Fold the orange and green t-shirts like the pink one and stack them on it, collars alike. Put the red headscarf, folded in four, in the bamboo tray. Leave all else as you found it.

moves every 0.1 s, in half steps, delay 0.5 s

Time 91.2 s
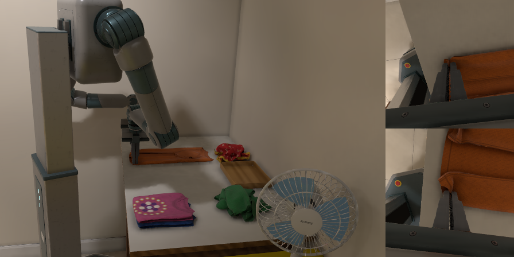C519 R441688669497599510598500520004e480618585 L434688703504599483598499521004e349614695

R521458502501500493500 L521456502503500492500
R523456503500500491500 L523456503501500493500
R526454504500500491500 L526454504500500491500
R528452505502500490500 L528454505500500491500
R531452506502500490500 L532454503502500490500
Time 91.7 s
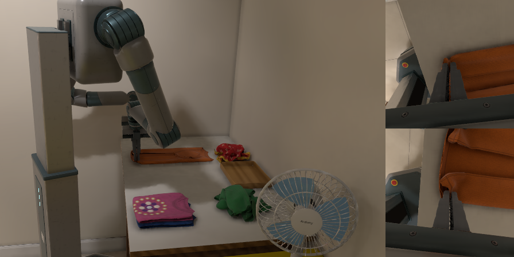C519 R443682669502599511598496520003e482617586 L436681703508598484598496521004e348613697

R535452504502500490500 L535452504502500490500
R539454504502500490500 L539452504502500490500
R542454505501500493500 L543452507502500490500
R547456507500500491500 L547456507503500492500
R547460507501500493500e533478516 L545460506501500493500
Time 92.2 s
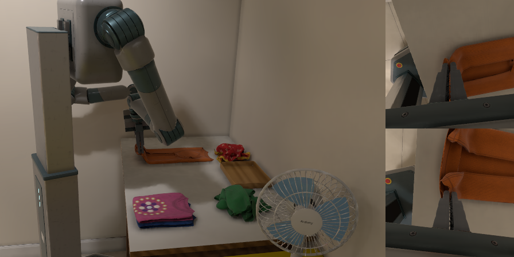C519 R449672670508599512597489520003e486614589 L442672705514598485597489521004e350612699

R533472505 L532472503
R516484501501500497500 L516484501
hold
hold
L499498498502500499500
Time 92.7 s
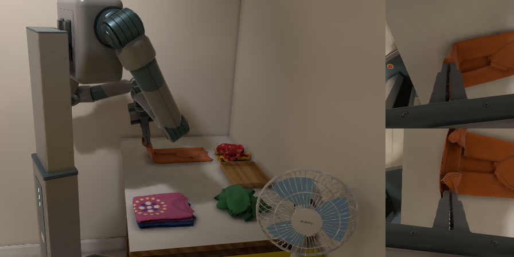C519 R458662672515598513596483520003e491611591 L451662707520597487596482521004e356613702

L499498498
R501500497
hold
hold
R518486501501500497500 L518486501501500497500
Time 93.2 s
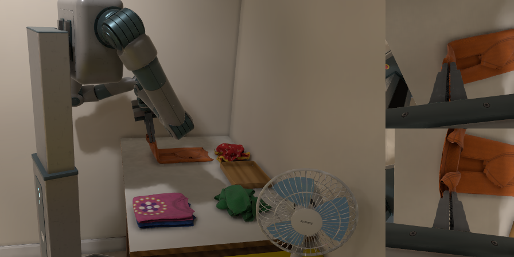C519 R461659673516598514596481520003e493610592 L454659707522597487596481521004e358613702

R537474505502500495500 L537474505502500495500
R557468509501500493500 L557468509501500493500
R561470509501500493500 L562470511
R564474510 L564474510502500495500
R564476510502500495500 L564476510502500495500
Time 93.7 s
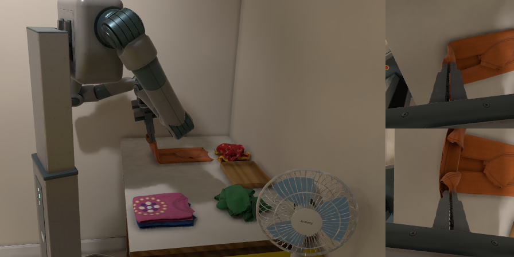C519 R461660673516598514596481520003e494610592 L454659707522597487596481521004e358613702

R564482510 L564480510502500495500
R565486512500500496500 L566486510
R567492511501500497500 L567492511501500497500
R567496511 L567496511
R566502510 L567500511
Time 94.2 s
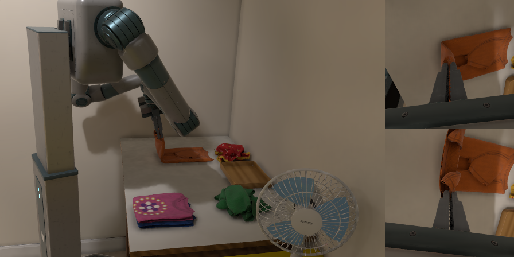C519 R474654675520597515595477520003e501605592 L466654710526596488595477520004e370615705

R564506510 L565506512
R564512510500500500500 L564512510
R564516510501500502500 L561516509500500500500
R560522510 L560518510501500502500
R559524508502500504500 L557522509499500503500
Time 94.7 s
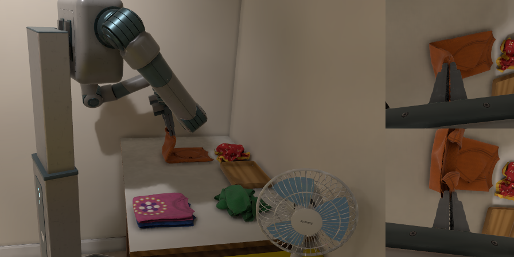C519 R488652678522596515595475520003e508601591 L481652713527595488595475520004e385615707

R554526508500500504500 L555526510500500504500
R552530507500500504500 L551530510500500504500
R547532507500500504500 L548532509500500504500
R545536506500500504500 L545534506500500504500
R543536507500500504500 L542536505500500504500
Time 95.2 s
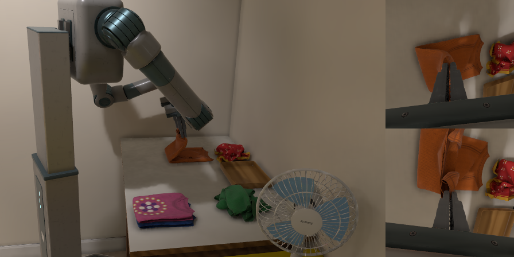C519 R502656681521597515595476520003e512598590 L495656716526596488595476520004e398613707

R540538506500500504500 L538536507500500504500
R536538506499500507500 L536538506501500506500
R532538503499500507500 L531538506
R528536503501500506500e504490514 L528536503500500504500
R525536502500500504500e500492513 L523536503500500504500
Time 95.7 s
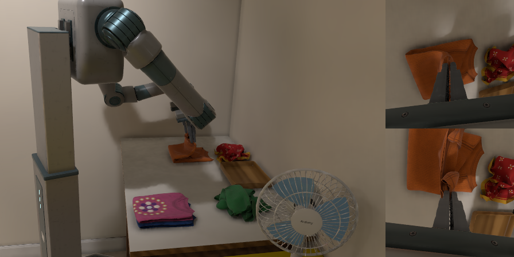C519 R513663684517598514596480520003e514597590 L506663718522597486596481520004e410611706

R521534503500500504500 L521534503501500506500
R519534502498500505500 L521534502501500506500
R516532501500500504500 L519532502500500504500
R515530500500500504500 L514530502500500504500
R511528499500500504500 L511526499500500504500
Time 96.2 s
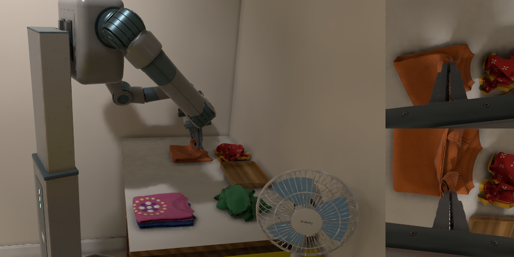C519 R521672685512598513597485520003e514596592 L513672720518597486597485520004e420608705

R509524500500500504500 L509522500
R506514499 L504514498
hold
L499500498500500500500
hold
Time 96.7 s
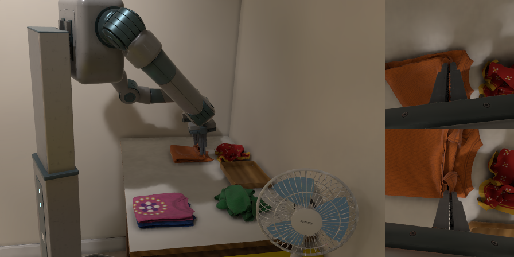C519 R525680686508599512597490520003e512595595 L518680721514598485597490520004e428605703

hold
hold
R497500497 L494498496
R492500497 L487498495
R489500496 L484498494
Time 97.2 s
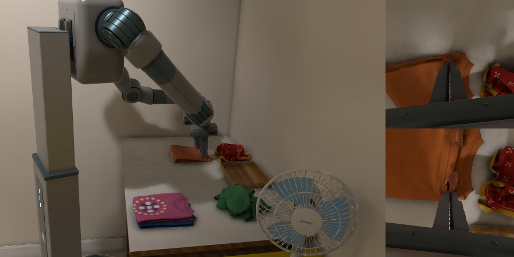C519 R526682686507599512597491520003e511595596 L518683721512598485597491521004e430605703

R492498497500500500510 L487498495500500500510
R497500497501500497506 L492500497500500500505
R499500498500500496506 L495500498501498497503
R499500498502500495500 L497500499502498495500
R499498498502502495509 L499500498501498493509
R499500498501502493500 L500498500501500493500
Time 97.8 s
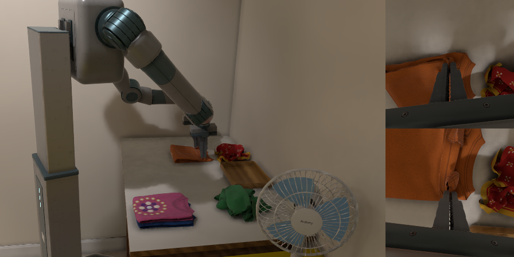C519 R525683686507599512597491521003e511596595 L517683720513598485597491520004e428605703

R499500498501500493509 L501498497501500493508
R499500498501500493500 L499500498501498493500
R501500497501500493500 L501500497501498493500
R504500498 L504500500
R506500499 L506498499
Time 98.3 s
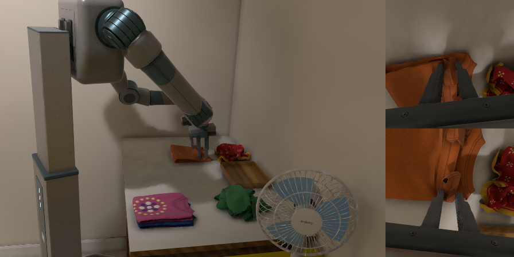C519 R525683686510599513597488520026e511597595 L516683720515598486597488521026e425607702

R511498499502500499500 L511498499
R516498501 L516498501
R521500502 L521498503
R523500503500500500497 L524498504502500499497
R524498504 L526498504
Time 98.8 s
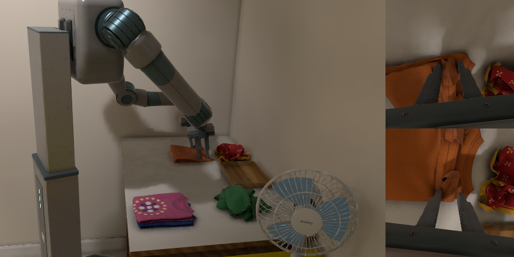C519 R525684686515598513597483520035e510597595 L517683721520597487596483522034e423608702

R526498504 L529498502
R528498503 L530498504
R528498503 L528498505
R526498504 L528498505
R523498503 L525498502
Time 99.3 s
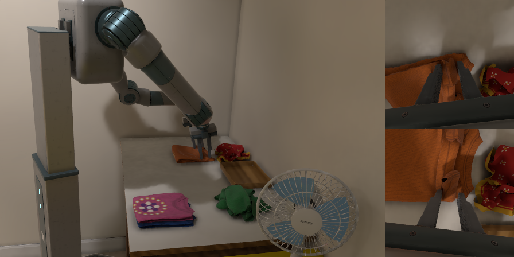C519 R529684687514598514597483520032e511596596 L521684722520597487596483522031e428606702

R521498502 L523498503
R518498501 L519498502
R512498503 L514498502
R509498500500500500504 L509496500500500500504
R504494498500500504500 L504494498498500505500
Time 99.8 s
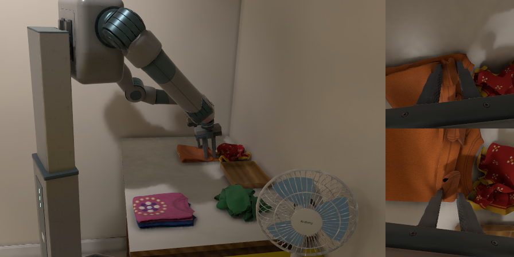C519 R535684688514598513597483520032e511594598 L528684723520597487596483522031e436602701

R498488496499500512506 L499486498497502512506
R494480496497500517500 L494478496497502517500
R489472496496500520506 L489470496498502519505
R487464495496498520500 L485464496498502519500
R485462496497498517500 L484462494497502517500
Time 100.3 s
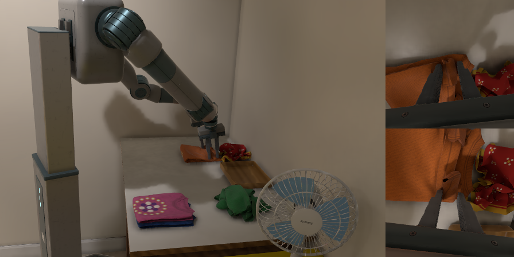C519 R538684689514598513597483520034e512593600 L531684724520597487596483522035e440599701

R489470496 L487472495497500512500
R492484497498500505500 L491484495499500507500
R497494497499500503500
R497498497
hold
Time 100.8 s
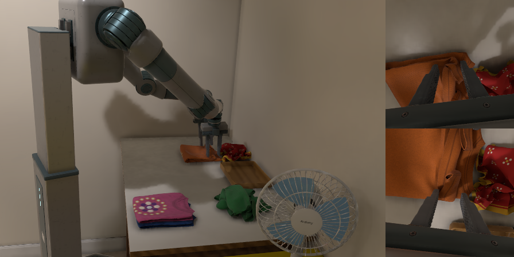C519 R537679689502599511598496520046e514589602 L530679723508598484598496521046e448592703

hold
hold
hold
L497496497
hold
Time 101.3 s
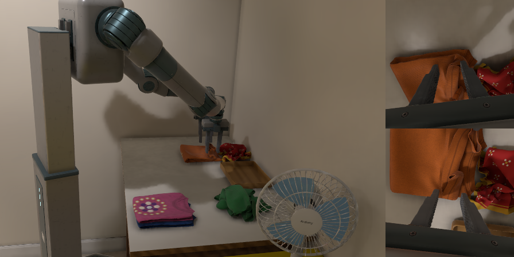C519 R536677688498599510598500521046e515589602 L529677723503599483598500521046e449591703

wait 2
R482498495 L480498494
R465498490 L463498491e461528511
R450498487 L449498488
R446496487 L447496489
R447496489e497514484 L450496487
R448498486500500500497e495514485 L450498487500500500497
R449498488e493514485 L452498487
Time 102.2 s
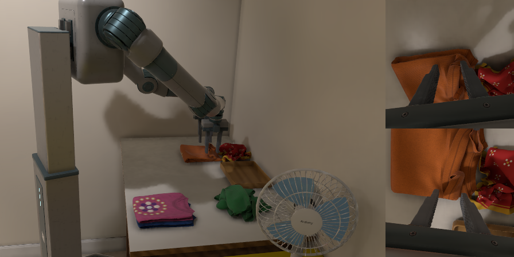C519 R535677688498599510598500521046e514589602 L528677723503599483598500521046e448592703

R449498488e490514487 L450498487
R446498487 L450498487498500501500
R448498486 L449498490
R448498486 L451498489
R449500488 L449498488
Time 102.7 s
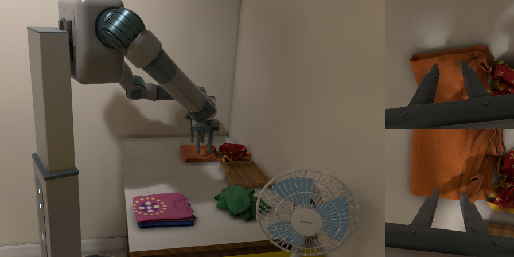C519 R523677685498599510598500521043e513594595 L516676720504599484598500521046e432602705

R448500486 L450498487
R450498487 L452498487
R465498492 L467498491
L482498495
L497498497
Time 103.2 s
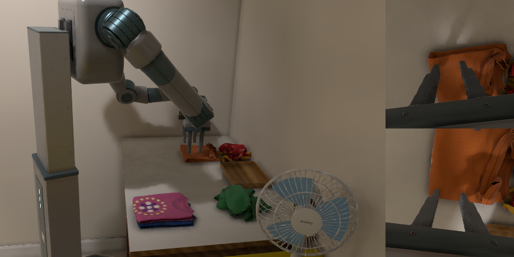C519 R511677683498599510598500520043e511598592 L505676718504599483598500521043e420608705

R501498497
hold
hold
hold
hold
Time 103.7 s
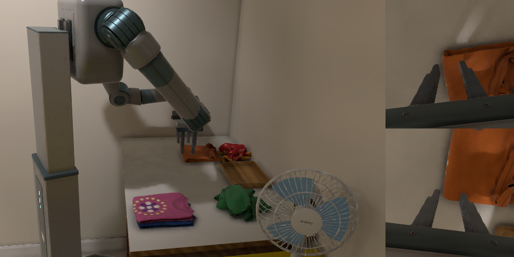C519 R505677682498599510598500521043e509600590 L499676717504599483598500521043e414610705

R499496498
hold
hold
R497506497500500500496 L497506497500500500497
R495514498500500500494 L495514498500500500494
R494520496 L492520497
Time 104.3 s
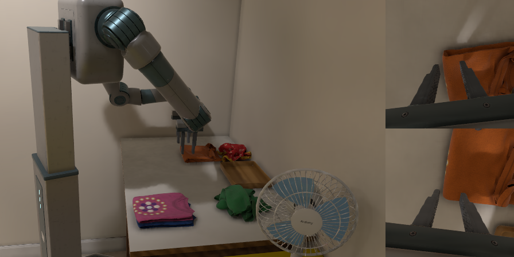C519 R505676682498599510598500521043e509600590 L499676717503598483598500521043e414610705

R495520498500500500497 L492518497
R495518498 L492518497
R495518498 L494518496502500499495
R495516498 L495516498
R497516497 L497514497
R498514496 L497512499500500500500
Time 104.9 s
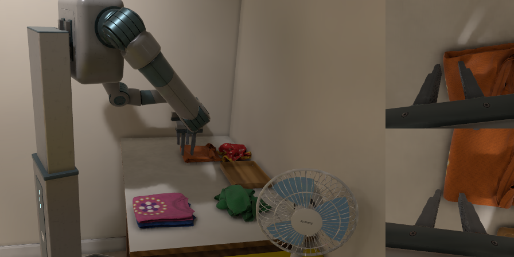C519 R504679682498600510598500521034e508601591 L498679717503598483598500521037e414611704

R499512498502500499497 L499512498
R499512498 L499512498
R499512498 L499510498
R499510498 L499510498
R499510498 L499510498
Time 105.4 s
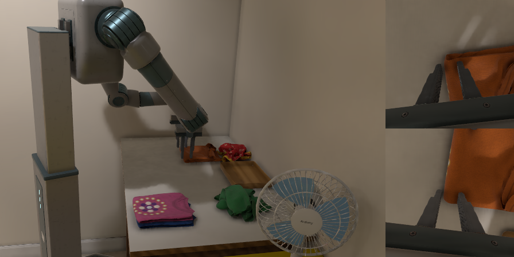C519 R504684682498600510598500520034e506602591 L497683717504599483598500521032e413612703

R499508498 L499508498
R498508496 L499508498
hold
hold
R501504497
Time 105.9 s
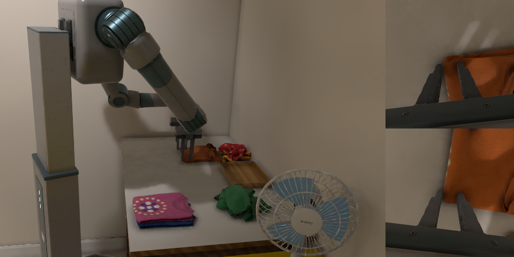C519 R504686682498599510598500521031e505602591 L497686717504598483598500521032e413612703

hold
hold
hold
hold
R503504497 L501504497
R505504498 L502504499
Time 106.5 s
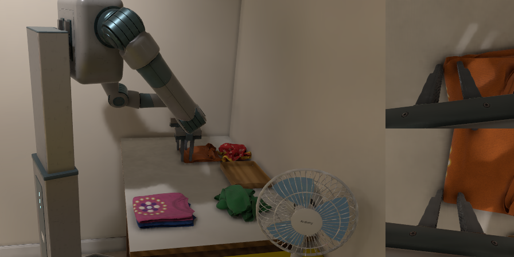C519 R503687682499599511598499521031e505603592 L497687717504599483598499521032e413612703

R505504498499500503496 L504504498500500500495
R505504498 L504502498
R505504498498500501494 L504502498500500500490
R505504498500500500500 L502502499
R505502496500500500496 L502504499499500503497
R505502496 L502502499499500503490
R505504498500500500495 L502502499501500502497
R507504497 L501504497500500500504
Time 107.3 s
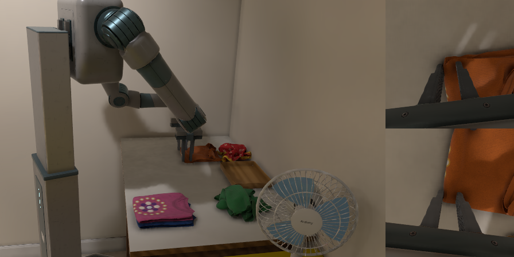C519 R504687682498599510598500521023e505602592 L498687717505599484598499521020e414612703

R505504498500500500496 L504504498500500500500
R505504498 L504502498500500500495
R505504498 L504502498
L504502498
hold
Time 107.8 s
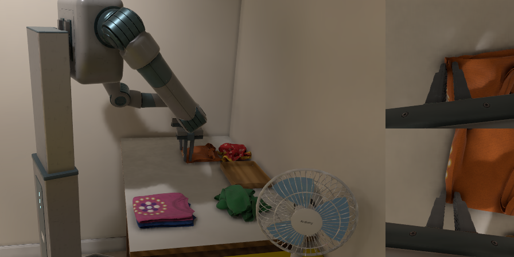C519 R505687682498599511598500521016e505602592 L499687717504599483598500521016e416611703

hold
R500504496498500501496 L499502498500500500497
L499502498500500500505
L499502498500500500507
L498502496500500500509
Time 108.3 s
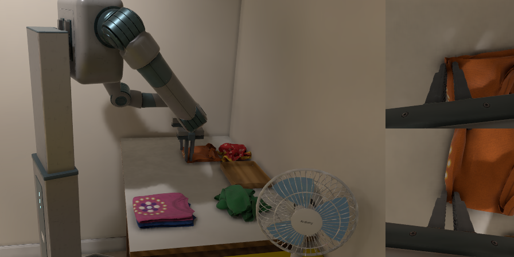C519 R506687683498599511598500521013e506602592 L500687717504599483598500521012e417611703

R502504495500502500495 L498502496500500500490
R502504495500502500495
R502504495
hold
hold
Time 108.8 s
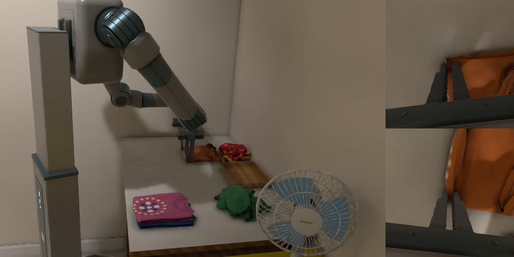C519 R506687683498599510598500521010e506601593 L500687717504599483598499521011e416611703

R500504496500500500490
hold
hold
hold
hold
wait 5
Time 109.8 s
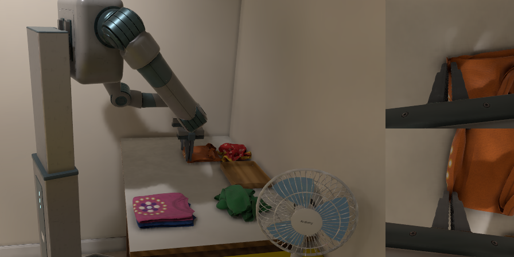C519 R506687683498599511598500521005e506602592 L500687717504599483598499521007e416611703

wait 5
R493498494500502500500 L487496495499502503500
R483490492500504500500 L477490493499504503500
R475484489 L470484492
R472478491 L468480493500500500500
R473474493498498501500 L468476493
R475474494 L473474493
R479472492 L477472493500498500500e479500512
R483472492500498500500 L481472493
R489470494 L487470495
R491470495 L490468493
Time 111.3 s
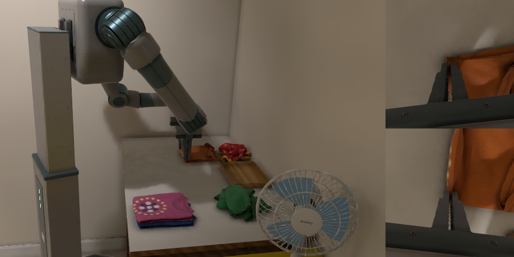C519 R502684682498599511598500519005e505603590 L495684716503599483598500520007e410613703

R496466495 L494466496
R498464496499500498500 L497464497500500500500
R500460496501500497500 L498460496501500497500
R500458496502500495500e517488499 L500458496502500495500
R499456492501500493500 L499456494502500495500
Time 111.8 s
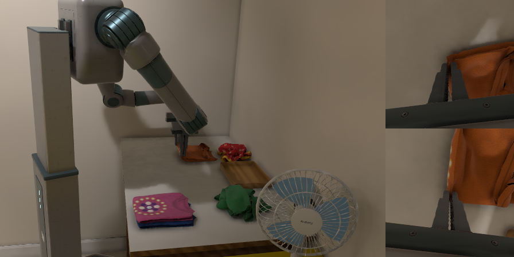C519 R498678681498599510598500520005e506603589 L491678715504599483598500521007e406613705

R499454492501500493500 L500454491501498493500
R500452491500500491500 L500450491501498493500
R500450491500500491500 L500450491500500491500
R500450491500500491500 L502448490500500491500
R502450490500500491500 L502450490501500493500
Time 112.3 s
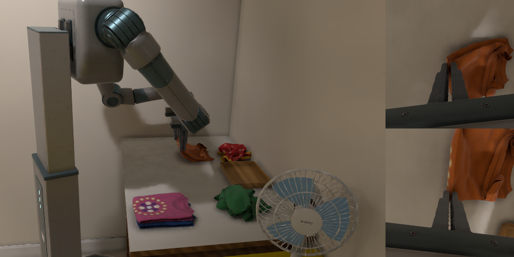C519 R498670680500599511598498520005e509601588 L491670715506599484598498521007e404613706

R502452490501500493500 L502450490503500492500
R501452488501500493500 L500450491503500492500
R501452488502502495500 L499452489e494488520
R499452489 L501454488500498496500e494480536
R501454488 L504454489500500496500e497472547
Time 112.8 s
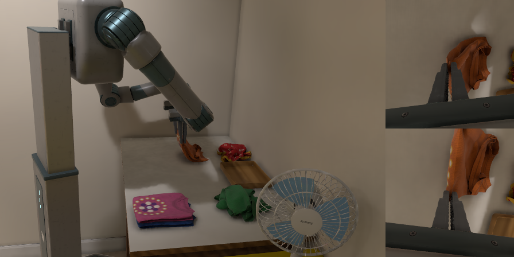C519 R498660679507599512598491520005e512599588 L491660713512598485597492521007e402613707

R501456488 L506454489500502496500e500468548
R503456488500502500500 L508454490500504496500e506464548
R507456486499506498500 L512454488499506498500e511462548
R509456485499508498500 L515456484499508498500e517460547
R508456483500510500500e525474502 L518454485499508498500e521460546
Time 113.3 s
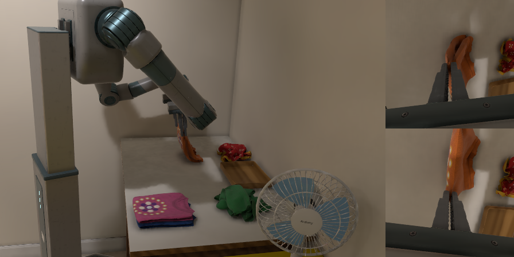C519 R499650677511599513597487519005e515597588 L491650711516598487597487522007e400610712

R508456483500510500500e536462501 L519456485501510497500e525466535
R508458483500512500500e545454502 L522458486499510498500e528464533
R506460484500512500500e543452502 L524460485499512498500e530464532
R506462484500512500500e541452503 L522462486499512498500e530466528
R505466482498512501500e534458502 L520466486499514498500e529470520
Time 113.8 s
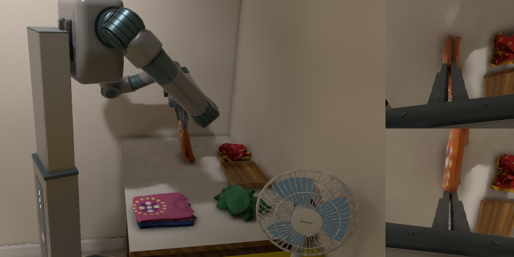C519 R500640675512598512598486516005e518594588 L494640709518597486597485518007e402602722

R503470483498514501500e527466501 L519470485499514498500e530472517
R501474482499514503500e520474500 L519472485500516500500e530472517
R500476485501516502500e518476501 L518474485500516500500e530472517
R498478486501518502500e515478500 L517476484500518500500e531476510
R496478486500518500500e514478502 L519478483500518500500e531480506
